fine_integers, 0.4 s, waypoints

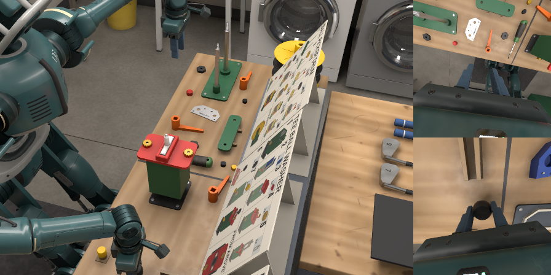R 474 -296 44, 1 0 -100, 19 -98 0, 38. L 381 313 298, 0 1 -100, 0 -100 -1, 39. Base. Camera 823 -865 1137, -20 69 -69, 96 29 1
47423,-29634,4406,-31242,-2925,-192,3839,38133,31285,29783,-31349,54,33,3926,0,0,0

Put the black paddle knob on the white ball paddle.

46713,-19571,15244,-30794,-6272,-139,0,38122,31277,29752,-31352,56,29,3926,-5,-8,-1
